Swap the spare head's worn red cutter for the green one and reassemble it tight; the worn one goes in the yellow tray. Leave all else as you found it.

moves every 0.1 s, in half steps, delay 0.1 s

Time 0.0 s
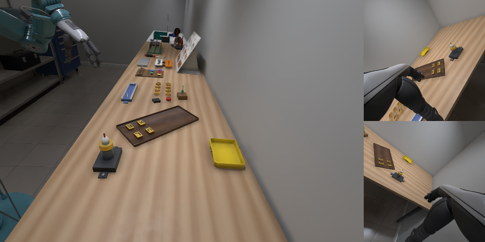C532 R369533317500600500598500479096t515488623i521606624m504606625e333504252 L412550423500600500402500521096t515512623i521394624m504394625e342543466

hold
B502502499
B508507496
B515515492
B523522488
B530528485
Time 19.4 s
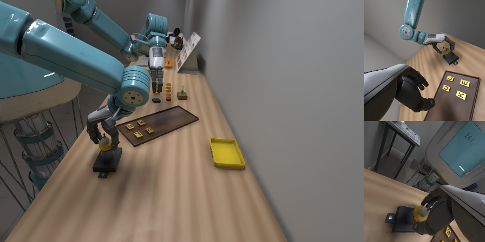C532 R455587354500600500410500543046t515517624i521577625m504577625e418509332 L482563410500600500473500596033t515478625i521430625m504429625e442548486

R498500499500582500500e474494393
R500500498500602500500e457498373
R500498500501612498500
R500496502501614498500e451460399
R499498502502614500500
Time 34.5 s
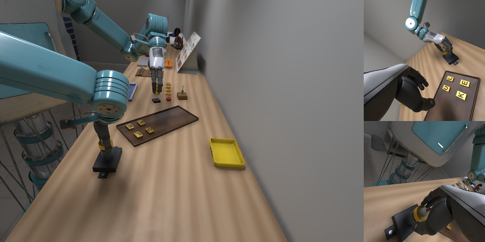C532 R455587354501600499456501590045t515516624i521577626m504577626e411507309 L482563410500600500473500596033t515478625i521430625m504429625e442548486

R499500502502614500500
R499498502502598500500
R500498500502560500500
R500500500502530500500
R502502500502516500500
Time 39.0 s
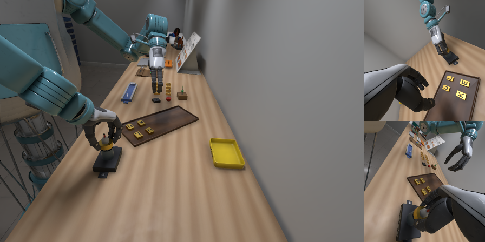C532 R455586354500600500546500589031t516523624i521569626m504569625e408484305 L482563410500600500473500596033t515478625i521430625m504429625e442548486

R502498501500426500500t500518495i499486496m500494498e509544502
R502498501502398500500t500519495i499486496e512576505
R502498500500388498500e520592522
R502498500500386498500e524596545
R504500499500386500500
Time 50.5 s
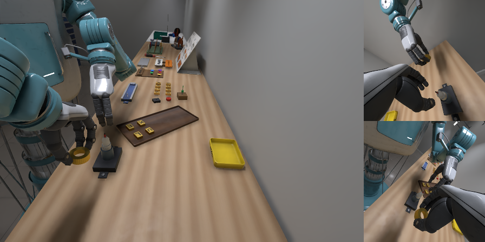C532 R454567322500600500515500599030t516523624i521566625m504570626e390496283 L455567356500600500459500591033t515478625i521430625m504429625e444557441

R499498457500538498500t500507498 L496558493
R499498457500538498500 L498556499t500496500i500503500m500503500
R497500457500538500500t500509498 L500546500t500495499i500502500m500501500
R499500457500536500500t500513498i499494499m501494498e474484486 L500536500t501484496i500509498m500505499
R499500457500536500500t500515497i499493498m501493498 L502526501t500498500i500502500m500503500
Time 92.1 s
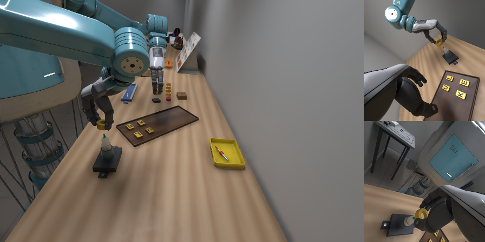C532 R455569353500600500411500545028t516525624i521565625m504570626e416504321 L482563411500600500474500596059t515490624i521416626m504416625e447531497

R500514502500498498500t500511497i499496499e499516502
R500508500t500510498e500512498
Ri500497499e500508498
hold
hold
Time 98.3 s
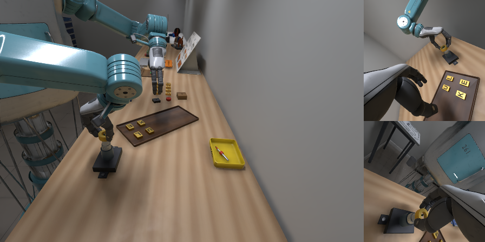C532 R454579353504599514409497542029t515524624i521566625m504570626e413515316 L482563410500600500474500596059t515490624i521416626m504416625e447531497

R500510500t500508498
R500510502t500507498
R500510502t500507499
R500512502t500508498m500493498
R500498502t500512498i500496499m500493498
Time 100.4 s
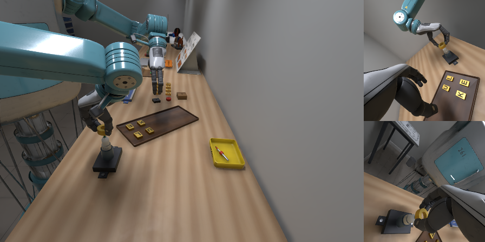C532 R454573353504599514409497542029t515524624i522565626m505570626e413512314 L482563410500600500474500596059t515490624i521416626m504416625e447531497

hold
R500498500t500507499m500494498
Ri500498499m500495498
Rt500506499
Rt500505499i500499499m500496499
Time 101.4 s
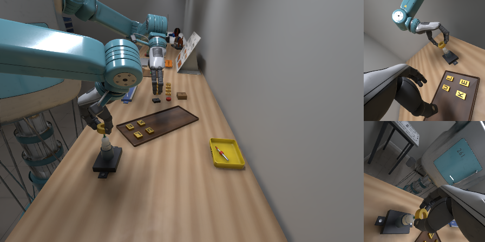C532 R454573353504599514409497542029t515524624i521565625m504570626e413512314 L482563410500600500474500596059t515490624i521416626m504416625e447531497

R498508492507500494500t500509498i500497499m501494498
R496508493507500496500t500507498i500498499
R497510495505500497500t500505499i500500499m500495499
R499510494505502497500t500504499
R499510496t500508499i500498500m500494499
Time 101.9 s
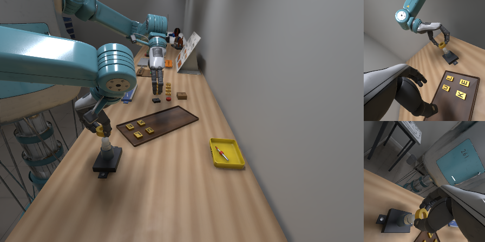C532 R453575352508598519409499542029t515524624i521565625m504570626e411513310 L482563410500600500474500596059t515490624i521416626m504416625e447531497

R500510498t500511498i499496500m500493498
R500512500t500513497i499495499m500492497
R500510502t500510498i499496499m500494498
R500510500t500507498i500498499
R500510500t500505499i500499500m501495499
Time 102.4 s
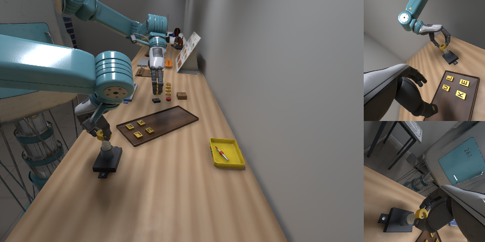C532 R453577352509598520410499543028t516524624i521565625m504570626e410515310 L482563410500600500474500596059t515490624i521416626m504416625e447531497

R500512500t499504499i501500500m501496499
R500512500t500506499i500499500m501494498
R500510500m500495498
R500510500
R500510500
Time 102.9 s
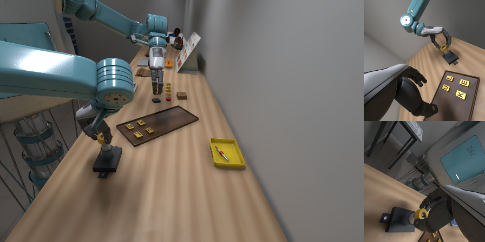C532 R453580352509598520410499543029t516524624i521565625m504570626e410516311 L482563410500600500474500596059t515490624i521416626m504416625e447531497

R500510500
R500510500t500507499
R500510500
R500510500
R500510500t499506499
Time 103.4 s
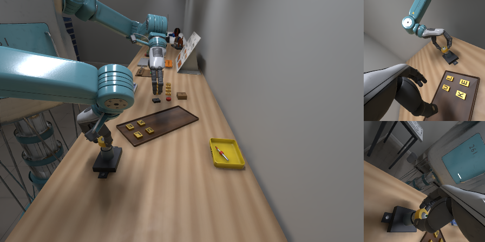C532 R453583352509598520410499543029t516524624i521565626m504570626e411518311 L482563410500600500474500596059t515490624i521416626m504416625e447531497

R500510500
R500510500
Rt499505499
Ri500499500
hold
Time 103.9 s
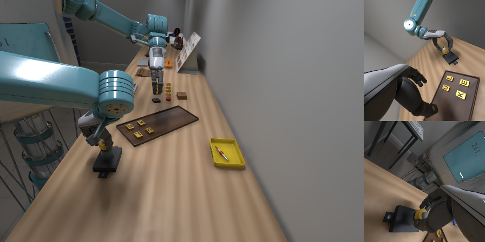C532 R453586352509598520410499543029t515524624i521565626m504570626e411519312 L482563410500600500474500596059t515490624i521416626m504416625e447531497

hold
Rt500503500m500498500
Rt500501500i500500499m500499500
Rt500499500i500501500m500501500
Rt500498500i500502500m500502500
Rt500498500i500503501m500502500
Rt500497500i500503500m500503500
Rt500494500i500510500m500506500
Rt500496500m500505500
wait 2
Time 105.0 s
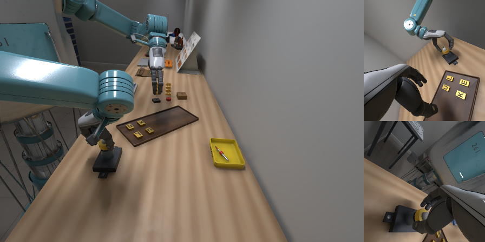C532 R453585352509598520410499543043t515517625i521575626m504577626e411519312 L482563410500600500474500596059t515490624i521416626m504416625e447531497

Rm500500499
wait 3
R500500502496498501500
R503502505490498502500
R504502509483500506500
R507502513476500510500
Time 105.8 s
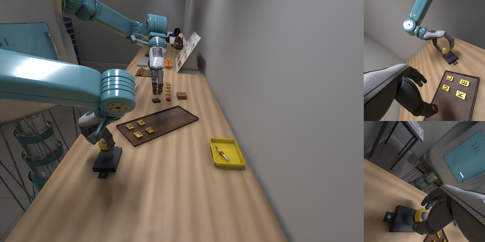C532 R454586352508598518409500542046t515517625i521577626m504577625e411518314 L482563410500600500474500596059t515490624i521416626m504416625e447531497

R508502514476500510500t500502500i500498500e518506563
R507502511482500509500t500508499i500495499m501498500
R503502505489500505500t500502500i500498500m501500500
R500500502494500501500t500508499i500495499m500497500
Rt500498500i500501500m500499500
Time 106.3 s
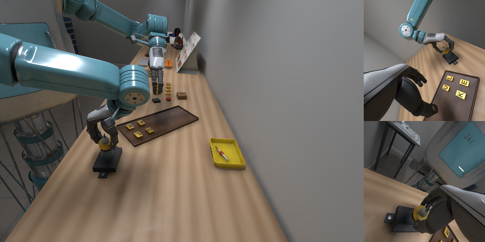C532 R455586354500600501409500542039t515521624i521574625m504576625e415519327 L482563410500600500474500596059t515490624i521416626m504416625e447531497

hold
Rt500498500i500497500m500496500
Rm500495500
Ri500496500
Ri500499500m500496500
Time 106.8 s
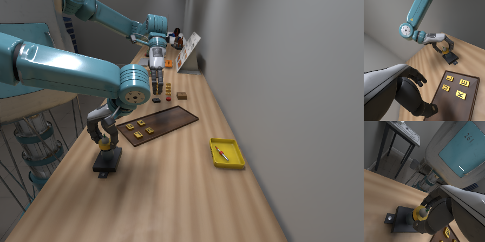C532 R455586354500600500409500542037t515520624i521571625m504571625e415519327 L482563410500600500474500596059t515490624i521416626m504416625e447531497

Rt500508499i500496499m500499499
Rt501521495i499488497m500496498
Rt503532490i499481494m500492497
Ri499481494
Rt503530490i499478493m500490497
hold
Rt502528491i499480494m501491498
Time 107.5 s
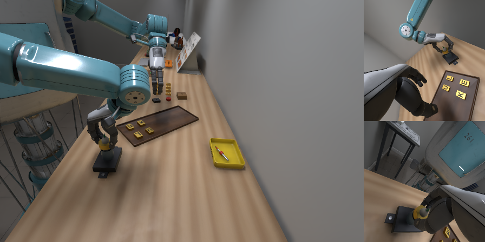C532 R455586354500600500409500542030t515524624i521569625m504568624e415519327 L482563410500600500474500596059t515490624i521416626m504416625e447531497

Rt502526492i499482495m501493498
Rt502523493i500485496m501495498
Rt501519495i500488497m500496498
Rt501517496i500489498m500497499e505490503
Rt501515496e507480504
Rt501515497i499490498e508476506
Re508476506
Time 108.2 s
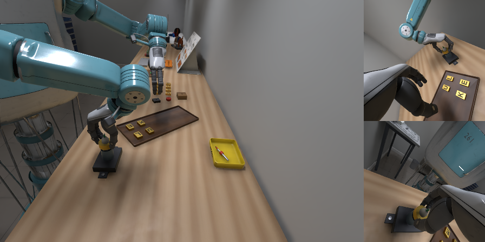C532 R455586354500600500409500542031t515523624i522569625m504568625e416517328 L482563410500600500474500596059t515490624i521416626m504416625e447530497

Rt501516496i499489497e508476508
Re507476511
Re507478513
R500500500500502500500t501519495i499487496m500495498e505480513
R500500500500526500500e498488478
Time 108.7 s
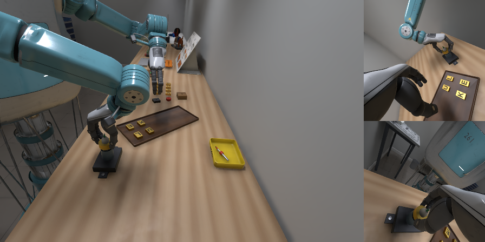C532 R455586354500600500409500542031t515523624i521569625m504568625e418510330 L482563410500600500474500596059t515490624i521416626m504416625e447531497

R500502500500558500500t501520495e484496432
R500502500500588500500t502521494i499486496e471496396
R500502500500604500500t502522494m501495499
R500500502502612500500t503522494i499485496
R500500502502614500500e453454407
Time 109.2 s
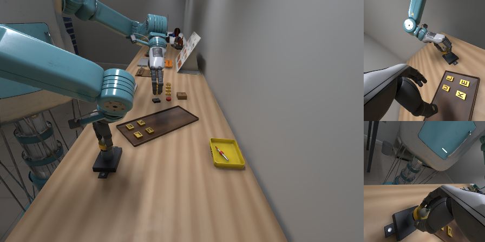C532 R455586354500600499446501584030t514524624i521569625m504568624e413507313 L482563410500600500474500596059t515490624i521416626m504416625e447531497

R500502502502614500500
R500502502500612500500
R500500502502584500500t503521494i499486496
R500500502502546500500
R500502502500524500500t504520495i499487497
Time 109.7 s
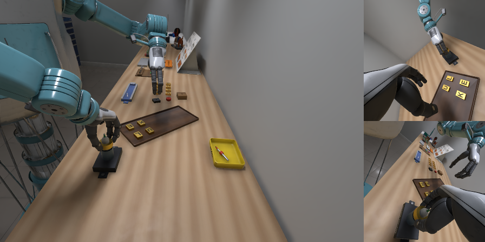C532 R455586354500600500537500593030t514523624i521569625m504569625e405493298 L482563410500600500474500596059t515490624i521416626m504416625e447531497

R500502502500518500500
R500500502500516500500
R500500502500516500500t504519495
R500502502500518500500t505518496i499488497m500495499
R500502502500518500500i499489497m500496499
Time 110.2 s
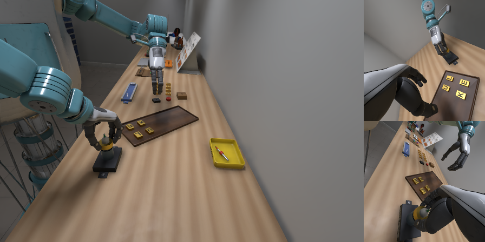C532 R455586354500600500553500585030t514523624i521569625m504568625e405488300 L482563410500600500474500596059t515490624i521416626m504416625e447531497

R499502502500518500500t504517496
R499502502500516500500
R499500502500516500500i499490497
R501500504502516500500t504517496
R501500504500524500500e501492504
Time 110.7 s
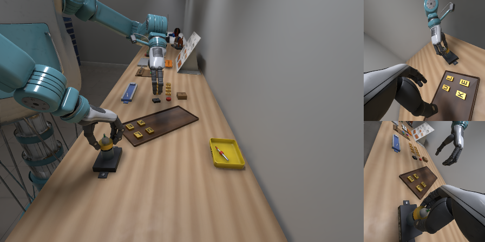C532 R455586354500600500566500575031t515523624i521569625m504568625e407483304 L482563410500600500474500596059t515490624i521416626m504416625e447531497

R501500504500556500500
R501502504498594500500t504519495i500489497e503516495
R500502502498612500500e498556478
R500502502498614500500e499594473
R500500502500614502500t504521495e503620489
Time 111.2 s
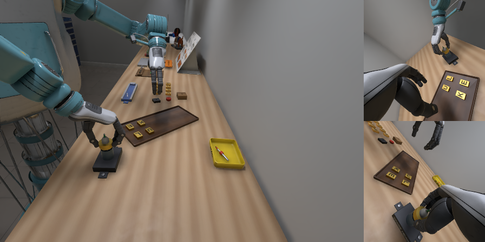C532 R455586354501600500597499526031t515522624i521568625m504568625e407486303 L482563410500600500474500596059t515490624i521416626m504416625e447531497

R499500502500612502500e507626513
R499502502500600500500i499488497m500496499
R500502502500580500500t503515497i499491498m500496499
R501502504500550500500t501504499i500496499m500498499
R500502502500524500500t500499500i500499500m501500500
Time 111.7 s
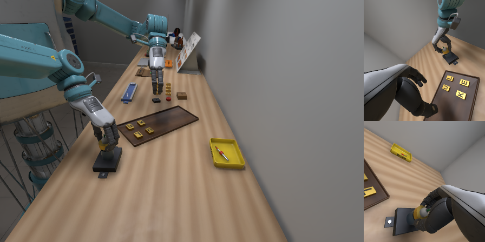C532 R455586354500600500580500440030t515524624i522569625m504569625e410510307 L482563410500600500473500596059t515490624i521416626m504416625e447531497

Rt500498500i500501500m500501500
Rt500497500i500501500m500501500
Rt500497500i500502500m500502500
Rt500495500i500505500m500506500
Ri499506500m500507500
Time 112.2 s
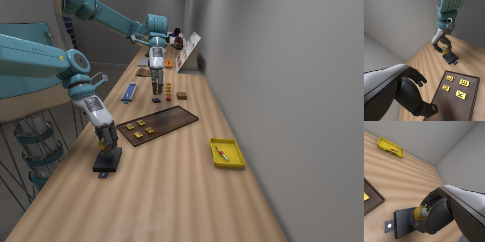C532 R455586354500600500573500432036t515521624i522572625m504571625e410512309 L482563410500600500474500596059t515490624i521416626m504416625e447531497

Ri499504500m500505500
Rt501499500m500502500
R500500500500484500500
R500500500500452500500
R500498500500422500500
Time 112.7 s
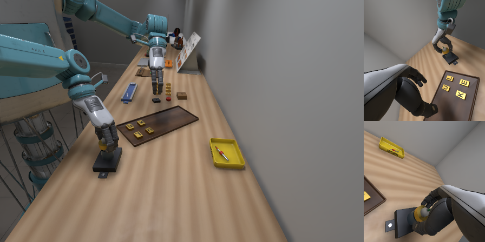C532 R455587355500600500576500435045t515517624i521577625m504577625e410512308 L482563410500600500474500596059t515490624i521416626m504416625e447531497

R500498498502400500500e462462433
R500500498502390500500e461450438
R500500500500386500500
R498500500500390500500e481438476
R498498500502398501500
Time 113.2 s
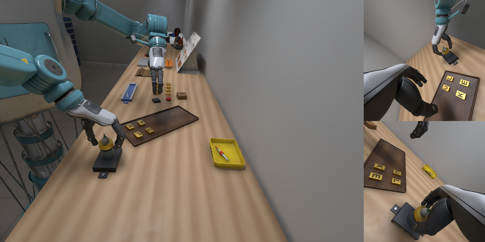C532 R455587355500600499599500515045t515517624i521577625m504577625e402502294 L482563410500600500474500596059t515490624i521416626m504416625e447531497

R500498500502410501500
R504496499502438500500
R506496499501466498500
R504498499502478500500
R500498500500480500500e513484526
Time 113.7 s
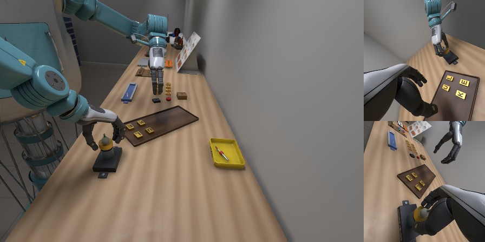C532 R455586355500600500568500574045t515517624i521577625m504577625e406485302 L483563411500600500474500596059t515490624i521416626m504416625e447531497

R500498502500480500500e507498511
R500502498499480502500e501508496
R499502496499480502500
R499502496500482500500
R499500502500480500500
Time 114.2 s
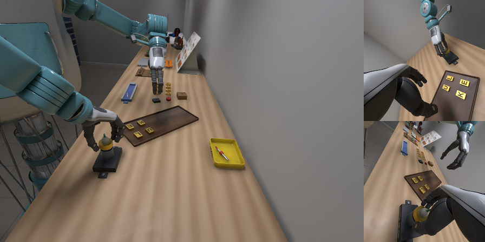C532 R455586354500600500553500585045t515517624i521577625m504577625e407484304 L482563410500600500474500596059t515490624i521416626m504416625e447530497

R500500502500480500500
R500500502500478500500
R500500502502450500500e506530500
R500498502502412500500e509556502
R501500498500392500500e516584512
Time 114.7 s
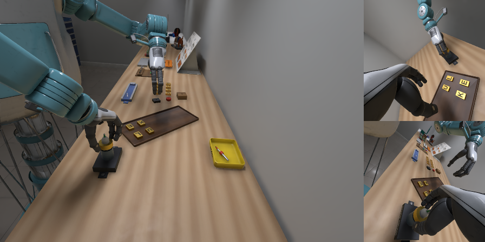C532 R455586355500600501529499596045t515517624i521577625m504577625e408487305 L482563410500600500474500596059t515490624i521416626m504416625e447531497

R501500496498388499500e523592533
R499504496498388500500e526592559
R500502498498390500500e530578583
R498500500499424502500
R498498500498466500500
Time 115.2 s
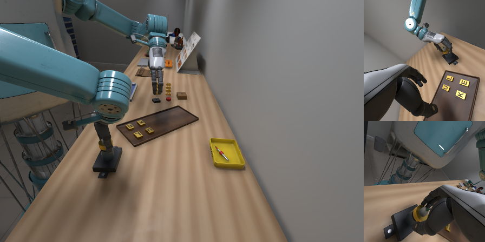C532 R455587354500600501436500577045t515517624i521577625m504577625e414509316 L482563410500600500473500596059t515490624i521416626m504416625e447531497

R498500500t500501500e506488515
R500500500500480500500t500505500i500495500m500495500e507492529
R502500501500454500500
R500500502500450500500i500495500m500495500
R500500502498470500500t500504500i500495500m500495500
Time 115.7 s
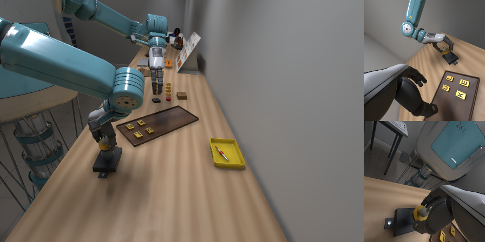C532 R455586354500600500416500555039t515520624i521573625m504574625e417511325 L482563410500600500474500596059t515490624i521416626m504416625e447531497

R500500498498508500500i500495500m500495500
R500500498500548500500t499500500i501500500
R500500498500582500500t501513497i500491498m500497499
R500502500500604500500t503526492i499483495m500493497e466464393
R500500500502614500500t505533489i499479493m500491496
